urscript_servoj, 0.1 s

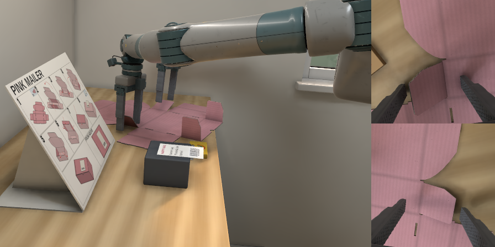R joints 71 25 -69 56 -104 87 -155, 768 -228 44, -1 14 -99, 5 -99 -14, 100. L joints 76 6 -88 49 77 -84 47, 754 57 18, 0 5 -100, 5 -100 -5, 100. Torso joints 798. Base. Camera 37 1199 475, 38 -87 -31, -90 -43 8
servoj([1.2376, 0.4359, -1.2055, 0.9773, -1.8158, 1.5173, -2.7062]) # right
rq_move(56) # right
servoj([1.3343, 0.1043, -1.5345, 0.8618, 1.3459, -1.4613, 0.8181]) # left
rq_move(56) # left
set_torso([0.798])
set_base([0.000, 0.000, 0.0000])

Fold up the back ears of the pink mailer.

servoj([1.2280, 0.4132, -1.2131, 0.9687, -1.8237, 1.5000, -2.6927]) # right
servoj([1.3317, 0.1003, -1.5370, 0.8546, 1.3441, -1.4612, 0.8159]) # left
set_base([0.000, 0.000, -0.0002])
